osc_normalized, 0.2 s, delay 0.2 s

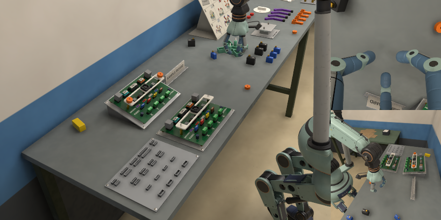R 399 68 114, 0 1 -100, -31 95 1, 37, tips 0 -27 146, 23 13 146, -23 13 146. Base. Camera -488 1196 820, 64 -50 -59, -65 -76 -6

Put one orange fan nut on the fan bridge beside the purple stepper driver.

[0.000, 0.000, 0.000, 0.000, 0.000, 0.000, 0.47, 0.000, 0.000, 0.000, 0.000, 0.000, 0.000, 0.000, 0.000, 0.000, 0.025, -0.070, 0.000]
